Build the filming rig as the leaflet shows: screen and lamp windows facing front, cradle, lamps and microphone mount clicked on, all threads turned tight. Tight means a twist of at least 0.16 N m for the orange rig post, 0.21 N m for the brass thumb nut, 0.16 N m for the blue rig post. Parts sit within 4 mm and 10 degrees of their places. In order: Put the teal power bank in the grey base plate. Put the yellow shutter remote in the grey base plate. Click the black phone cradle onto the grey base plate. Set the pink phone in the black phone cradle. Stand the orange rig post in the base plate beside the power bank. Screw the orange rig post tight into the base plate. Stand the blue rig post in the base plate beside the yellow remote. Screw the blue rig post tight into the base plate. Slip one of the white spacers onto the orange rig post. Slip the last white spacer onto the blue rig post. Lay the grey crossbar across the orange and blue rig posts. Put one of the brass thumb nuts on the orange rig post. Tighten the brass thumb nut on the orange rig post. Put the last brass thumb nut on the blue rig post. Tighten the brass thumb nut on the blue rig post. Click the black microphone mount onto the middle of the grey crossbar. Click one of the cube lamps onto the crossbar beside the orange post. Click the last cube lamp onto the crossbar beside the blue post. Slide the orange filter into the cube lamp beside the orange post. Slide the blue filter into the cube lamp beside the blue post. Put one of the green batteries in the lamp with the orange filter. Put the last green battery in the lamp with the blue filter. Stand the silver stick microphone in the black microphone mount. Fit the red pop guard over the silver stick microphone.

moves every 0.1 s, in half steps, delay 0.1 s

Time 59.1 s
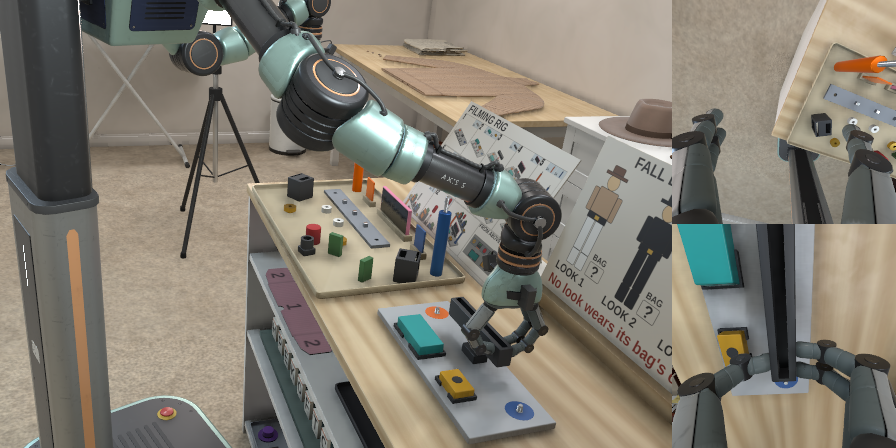C524 R574644466500600500594500533018t500481629i512517630m488517630e500554466 L488605676500600500562500421126t500575645i512426647m488426647e427573632

hold
hold
R498496501i500481489
hold
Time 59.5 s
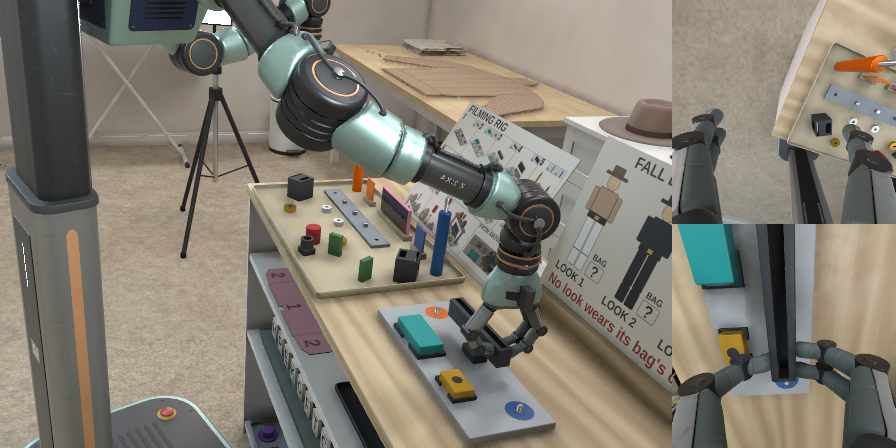C524 R574644466500600500594500533018t500481629i512517630m488517630e500554467 L488605676500600500562500421126t500575645i512426647m488426647e427573632

hold
hold
R498500501502500501500
R498504501
R499504502502500501500
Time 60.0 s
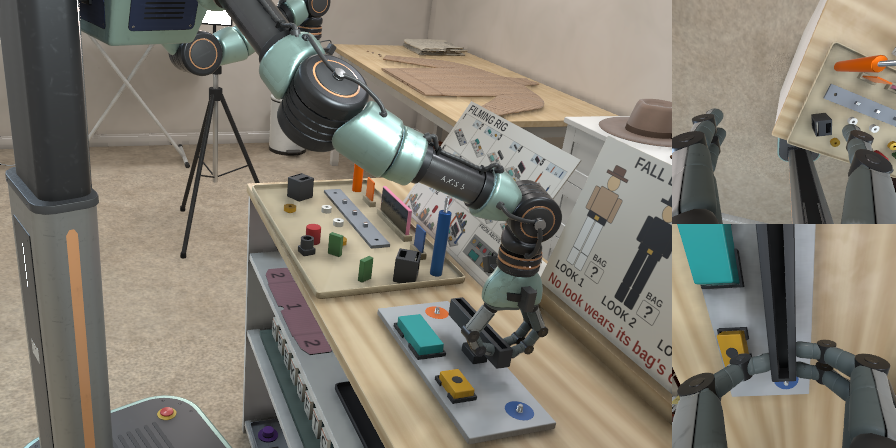C524 R574644467499600501594500533018t500481629i512517630m488516630e501554468 L488605676500600500562500421126t500575645i512426647m488426647e427573632

R498502501
R496502501
R496504499
R496504501
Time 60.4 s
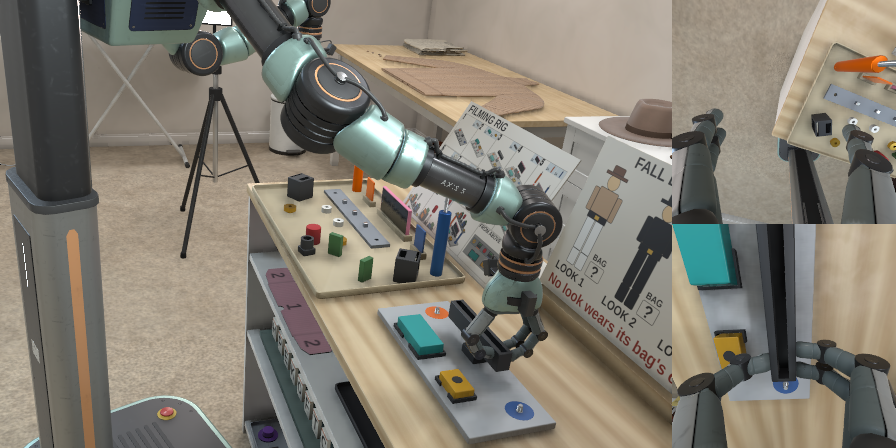C524 R574646466499600502594500533018t500481629i512517630m488516630e502555469 L488605676500600500562500421126t500575645i512426647m488426647e427573632

R496504501
R496504501
R498504501
hold
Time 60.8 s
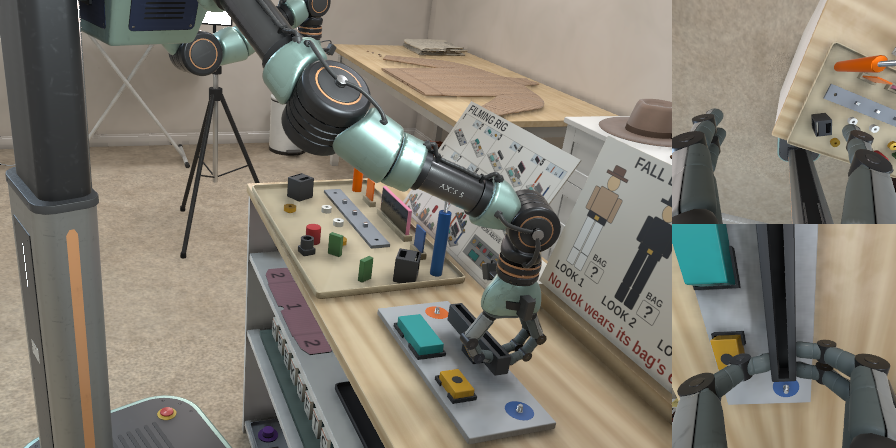C524 R574648467499600502594500533018t500481629i512517630m488516630e502557471 L488605676500600500562500421126t500575645i512426647m488426647e427573632

R496498501
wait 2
Rt500516491i500485492m500486493
Rt500506498i500495498m500495498
Rt500499500i500501500m500501500
Rt500498500i500502500m500502500
Rt500497500i500503500m500503500
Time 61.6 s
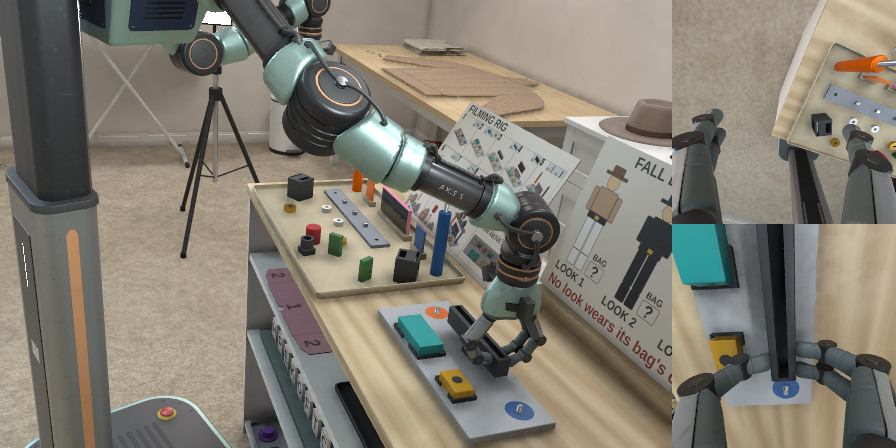C524 R574648467499600502594500533022t500479629i512519631m488518631e502557471 L488605676500600500562500421126t500575645i512426647m488426647e427573632

Rt500496500i500504500m500504500
Rt500496500i500505500m500505500
Rt500498500i500503500
Rm500502500
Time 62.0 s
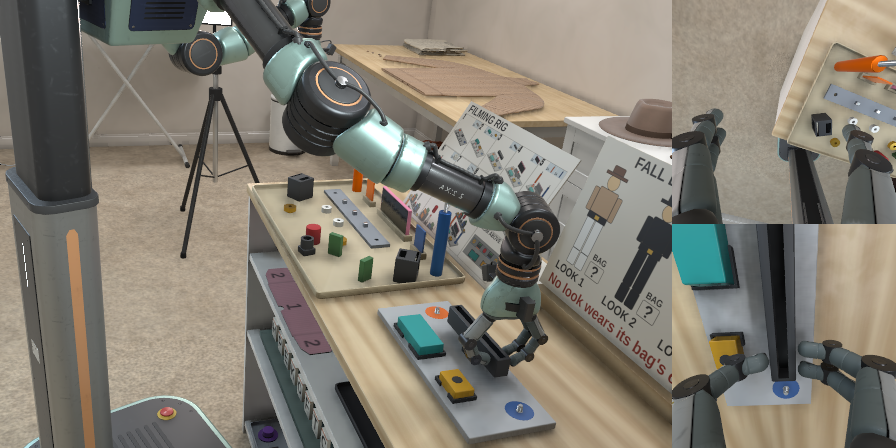C524 R574648467499600502594500533030t500476629i512523631m488523631e502557471 L488605676500600500562500421126t500575645i512426647m488426647e427573632

hold
R496496501
R492498515
R486498533
R480496547
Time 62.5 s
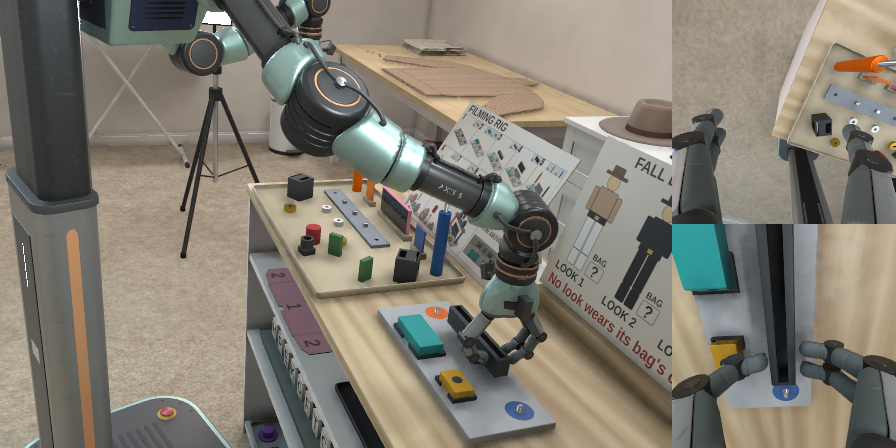C524 R573648471499600502594500533030t500476629i512523631m488523631e501557470 L488605676500600500562500421126t500575645i512426647m488426647e427573632

R478496554
R480496549
R483498538
R489498522
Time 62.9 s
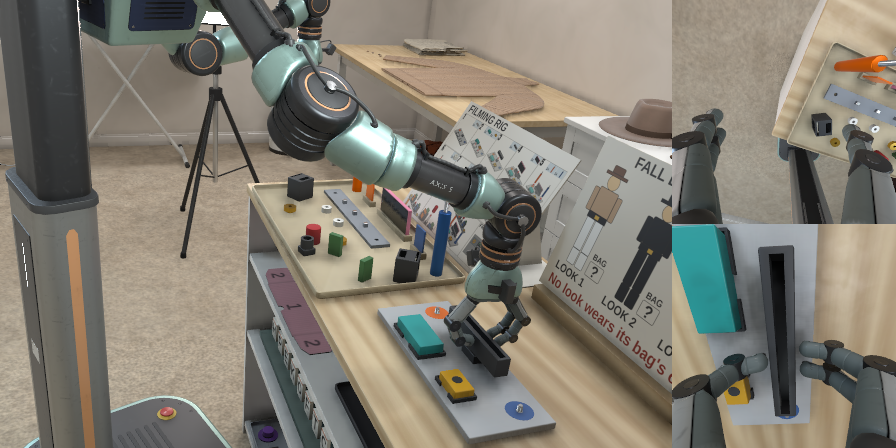C524 R569648481499600501594500533030t500476629i512523631m488523631e497558468 L488605676500600500562500421126t500575645i512426647m488426647e427573632

hold
hold
Rt500505500i500495500m500496500
Rt500506500m500495500
Ri500494500m500495500
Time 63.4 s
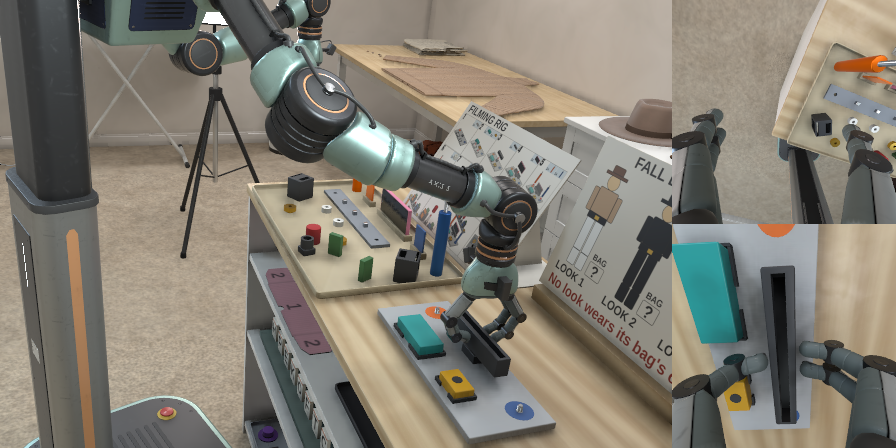C524 R569648481499600502594500533026t500478629i512521631m488522631e497558468 L488605676500600500562500421126t500575645i512426647m488426647e427573632

Rt500501500i500494500m500495500
Rt500498500i500499500m500495500
Rt500502498i500496498m500497498
Rt500512493i500490494m500491495
Rt500520487i500484490m500486491
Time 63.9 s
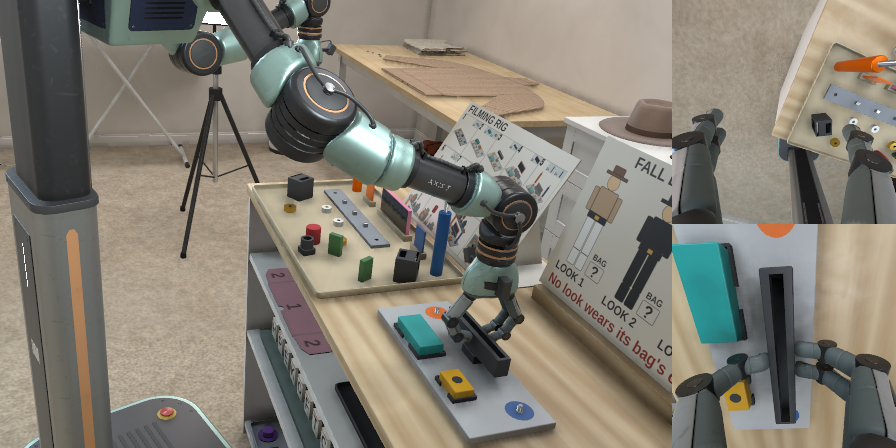C524 R570648481499600502594500533021t500479629i512517631m488517631e497558468 L488605676500600500562500421126t500575645i512426647m488426647e427573632

Rt500521487i500483490m500484491
Rt500521487i500481490m500482491
Rt500521487
hold
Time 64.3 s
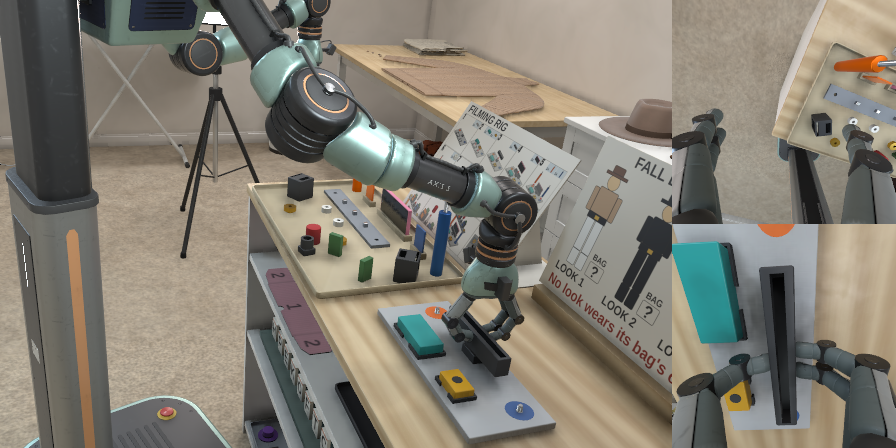C524 R569648481499600502594500533018t500481629i512516630m488516630e497558468 L488605676500600500562500421126t500575645i512426647m488426647e427573632

Rt500521486m500482490
hold
R496504501
R496512501
R496518501
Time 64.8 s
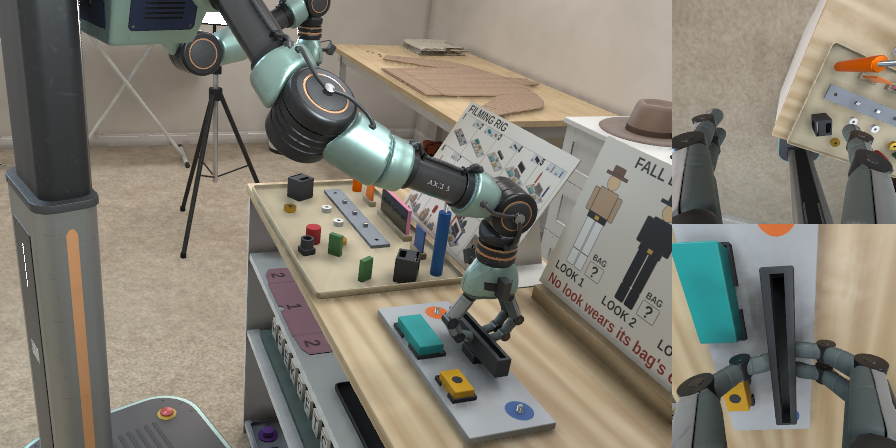C524 R570648481499600502594500533018t500481629i512516630m488516630e497559469 L488605676500600500562500421126t500575645i512426647m488426647e427573632

R496526501
R496530499
R496532499
hold
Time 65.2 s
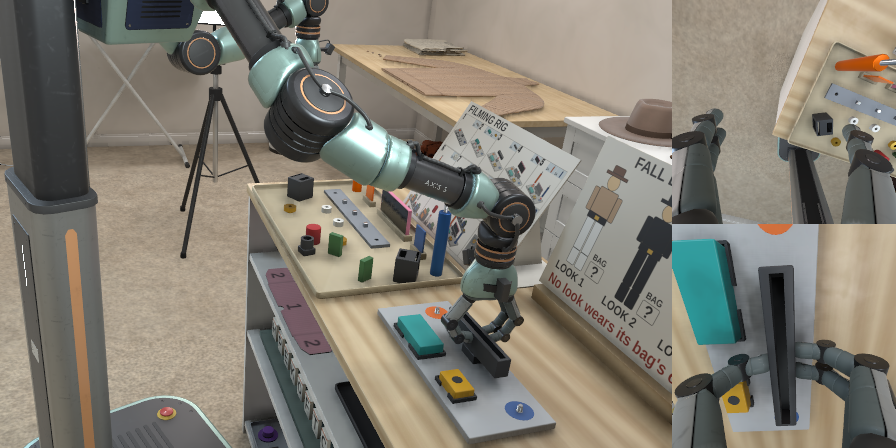C524 R570649481500600501594499533018t500480627i512516629m488516629e498560470 L487605676501600500562499421126t500575645i512426647m488426647e427573632

hold
hold
R496520499
R496512499
R496502499 L503498497
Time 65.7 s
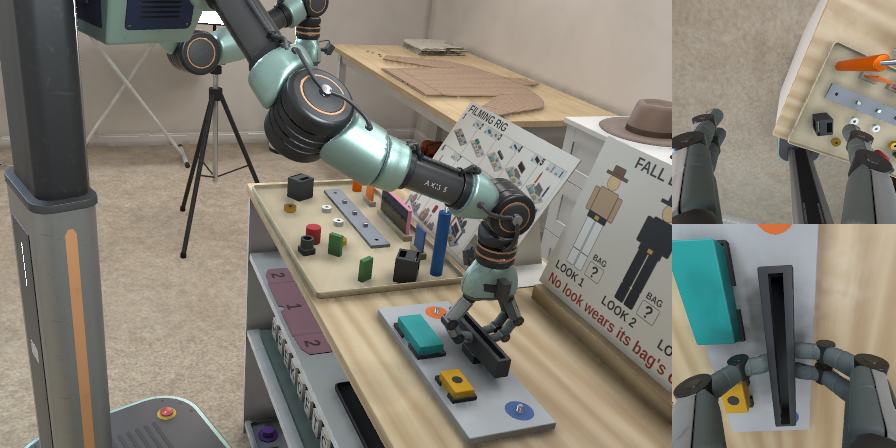C524 R570649481500600501594500533018t500480627i512515629m488515629e498560470 L487605676501600500562500421126t500575645i512426647m488426647e427573632

R496494499
R496492499
R496490499
hold
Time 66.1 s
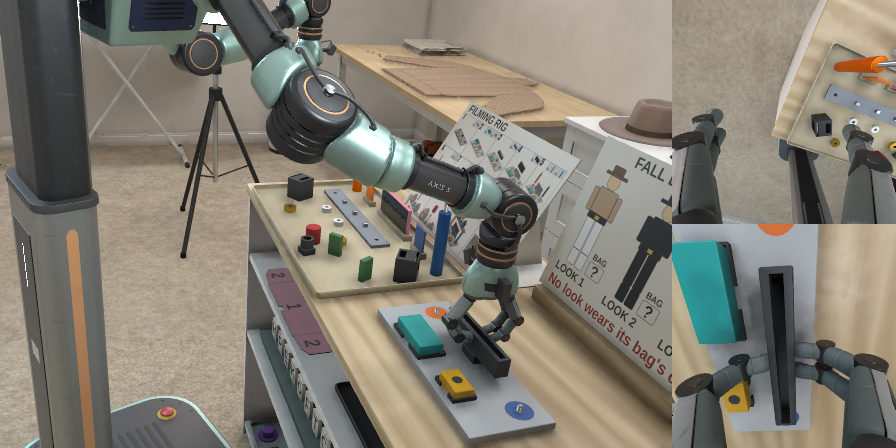C524 R570648481499600502594500533018t500481629i512516631m488516630e497559468 L488605676500600500562500421126t500575645i512426647m488426647e427573632

R496490501
Ri500480488m500481489
hold
Rt500516490i500485491m500485492
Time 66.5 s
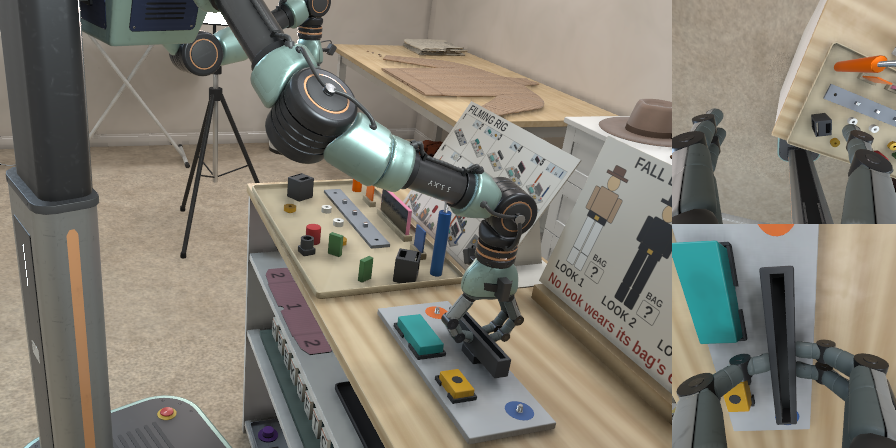C524 R570648481499600502594500533018t500481629i512516631m488516631e497558468 L488605676500600500562500421126t500575645i512426647m488426647e427573632

R498494501t500506497i500494498m500495498
R498498501t500499500i500501500m500501500
Rt500498500i500502500m500502500
Rt500497500i500504500m500503500
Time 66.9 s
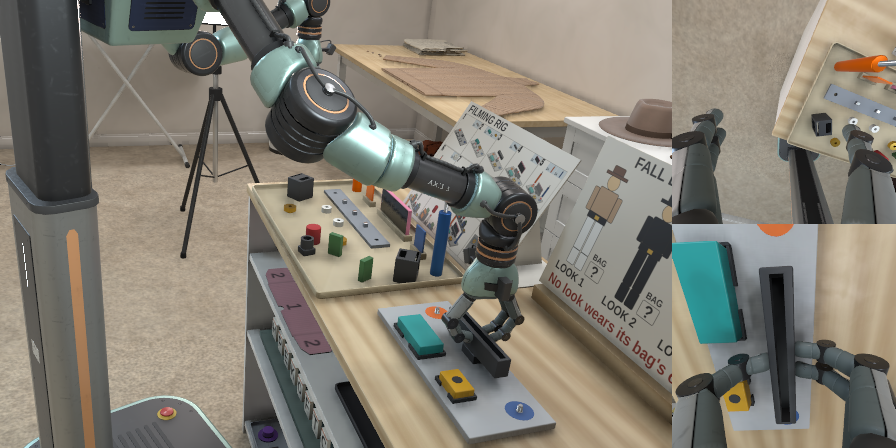C524 R570648481499600502594500533021t500479630i512518631m488518631e497559468 L488605676500600500562500421126t500575645i512426647m488426647e427573632

R496500499t500496500i500504500m500504500
Rt500494500i500507500m500507500
Rt500497500i500505500m500505500
Ri500503499
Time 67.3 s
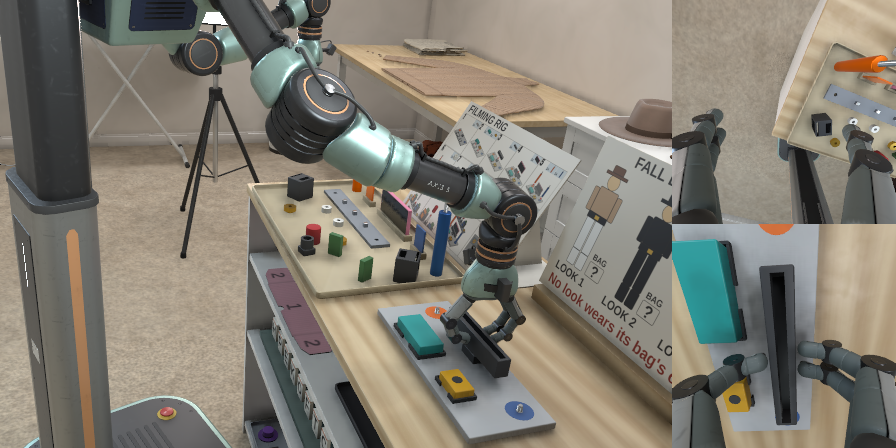C524 R570649481499600502594500533032t500474629i512523631m488523631e497559468 L488605676500600500562500421126t500575645i512426647m488426647e427573632

R498490501
R498470501498500499500t500501500
R498452501
R496444499498500499500
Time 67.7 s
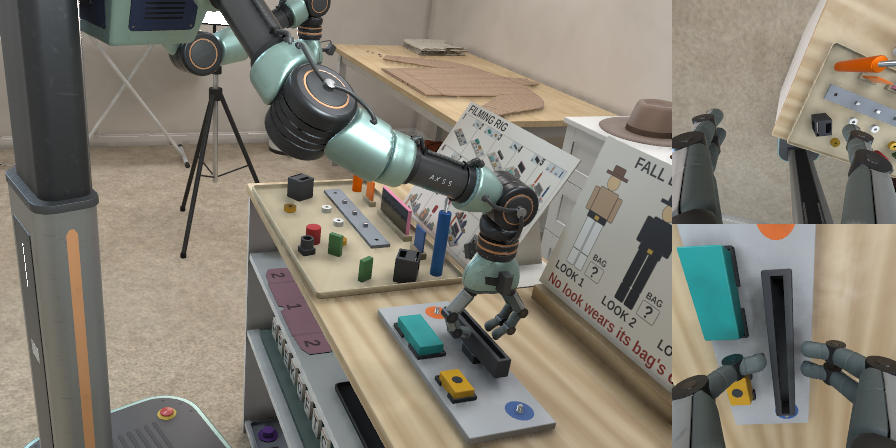C524 R570643481500600501594500533032t500475629i512524630m488524631e497555465 L488605676500600500562500421126t500575645i512426647m488426647e427573632

R496448499
R496468501
hold
hold
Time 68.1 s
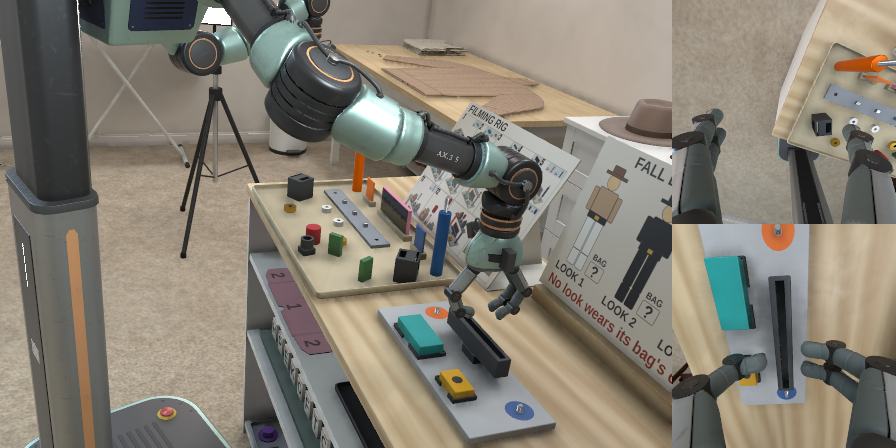C524 R570637481500600500594500533032t500475629i512524630m488524631e498549461 L488605676500600500562500421126t500575645i512426647m488426647e427573632

hold
B500502500
B499511500
B498526500
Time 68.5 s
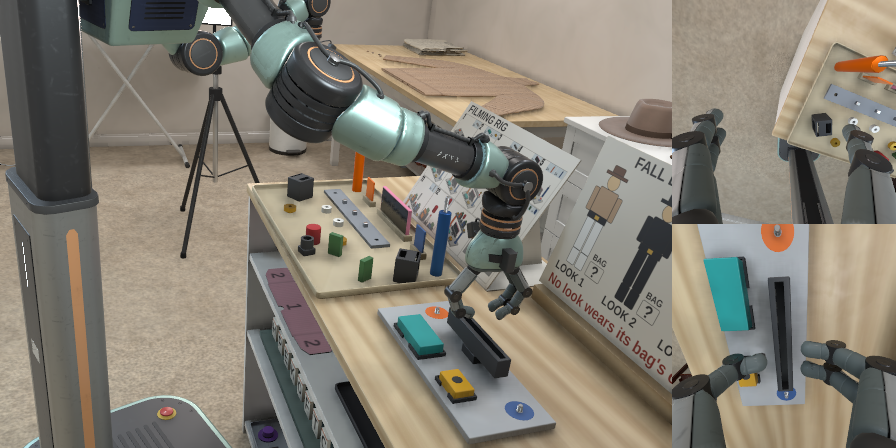C524 R569637482500600500594500533032t500475629i512524630m488524631e497549462 L487605676500600500562500421126t500575645i512426647m488426647e426573633

B497540500
B497545500
B497539500
B498524500
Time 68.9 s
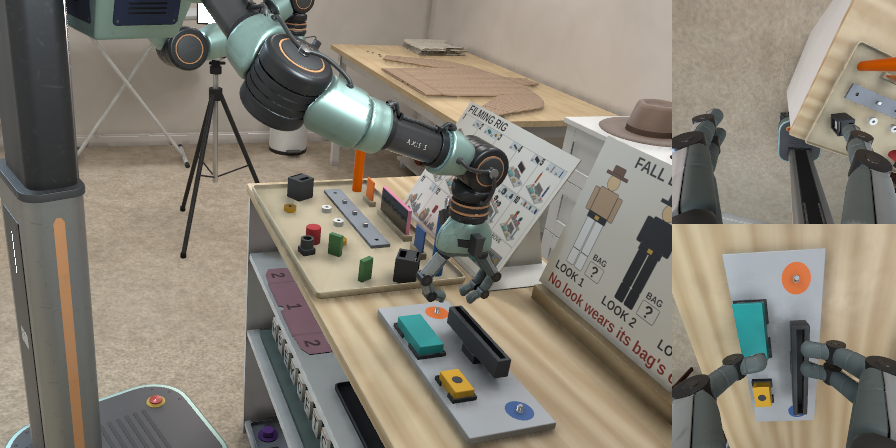C524 R556635496500600499594500533032t500475629i512524630m488524631e485549474 L474605691501600500562499421126t500575645i512426647m488426647e414574646

hold
hold
hold
hold
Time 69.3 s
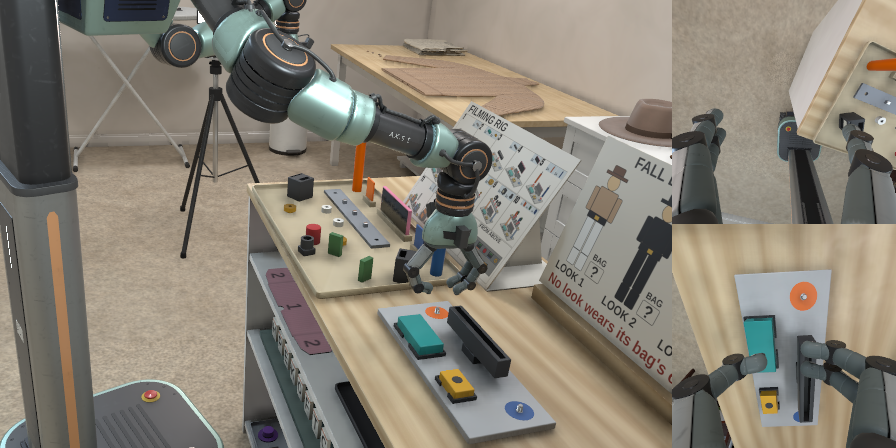C524 R556638495500600500594500533032t500475629i512524630m488524631e484549476 L475605690500600500561500421126t500575645i512426647m488426647e413573647

hold
hold
hold
hold
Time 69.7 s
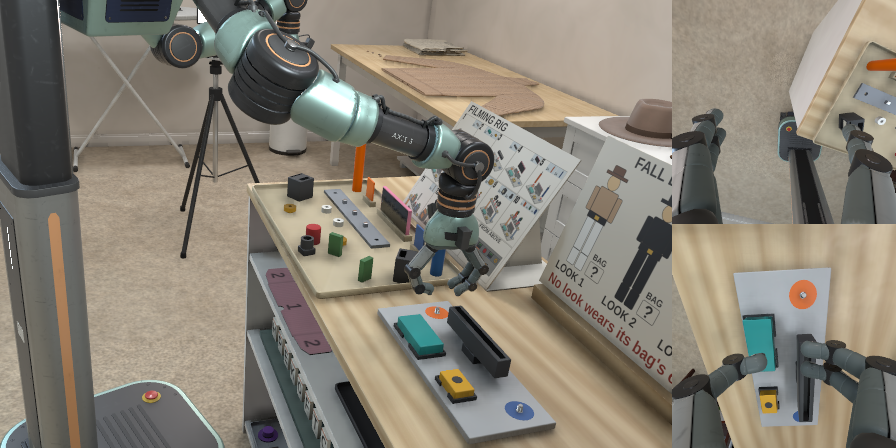C524 R555636497500600500594500533032t500475629i512524630m488524631e484549476 L473605692501600500562500421126t500575645i512426647m488426647e413573647

hold
hold
R491496513
R483494530t500504500i500496500m500495499
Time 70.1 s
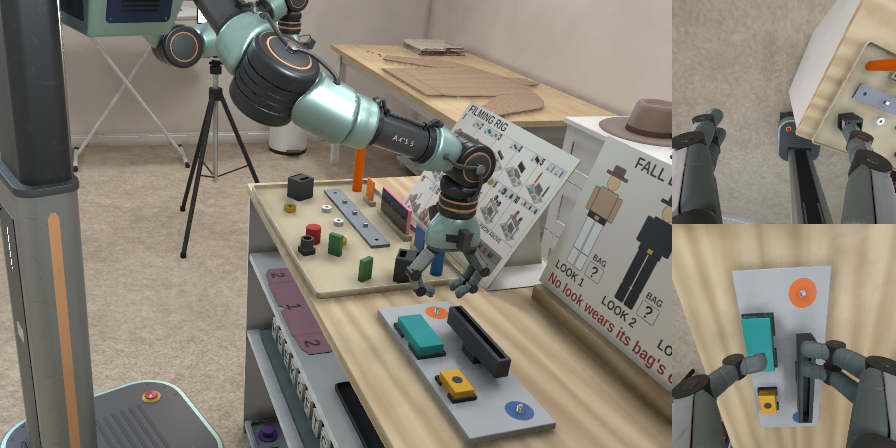C524 R556637497500600500594500533032t500475629i512524630m488524631e484549476 L474605691500600500561500421126t500575645i512426647m488426647e413573647

R475494551t500505500i500495500
R469496567i500495500m500495500
R460496588t500503500i500496500m500497500
R456496604t500500499i500499499
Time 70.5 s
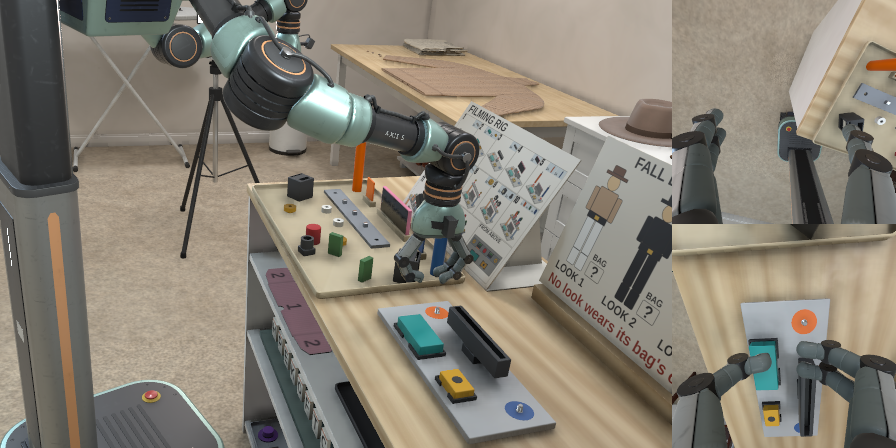C524 R548636514500600500594500533022t500480629i512519630m488519631e482553477 L474605691500600500562500421126t500575645i512426647m488426647e413573647

R453496617t500506497i500494498m500494498
R455496622t500500499i500499500m500499500
R462494625t500505498i500495499m500495498
R469494627t500498502i500502501m500502501
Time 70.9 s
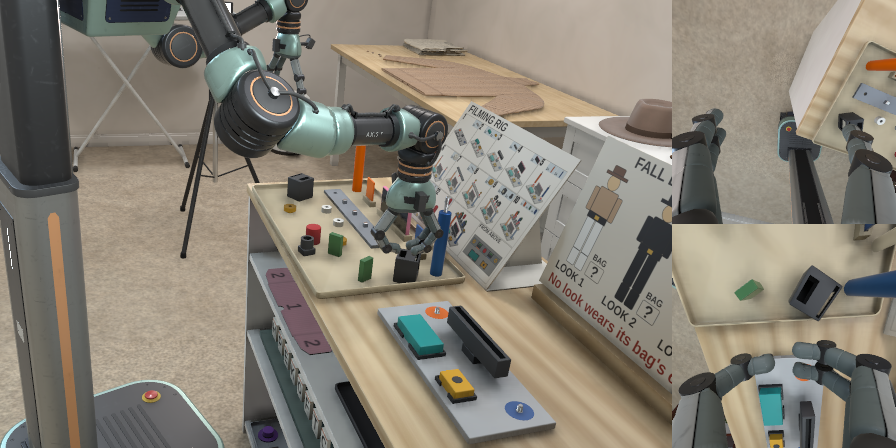C524 R541636537500600500594500533017t500482628i512516630m488516630e477569490 L474605691500600500562500421126t500575645i512426647m488426647e413573647

R479496626500498500500t500499502i500502501
R486496630
R496496628
R504496628
